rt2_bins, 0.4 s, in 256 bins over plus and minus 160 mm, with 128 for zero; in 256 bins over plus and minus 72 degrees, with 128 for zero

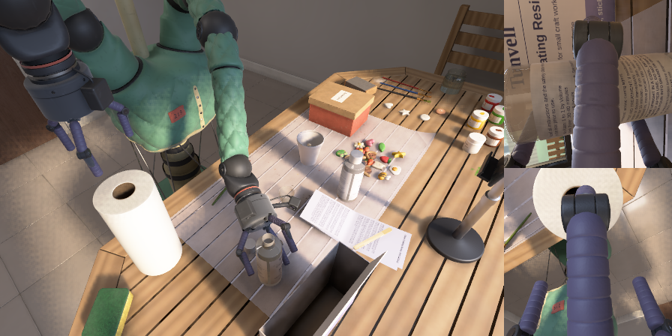R 493 -386 308, 0 0 -100, 0 -100 0, 102. L 778 -257 68, 87 -42 -26, -42 -35 -83, 102. Camera 956 -482 624, -51 50 -70, 75 66 -6

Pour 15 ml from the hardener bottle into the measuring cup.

0 128 128 128 128 128 128 0 128 127 128 128 128 128 100
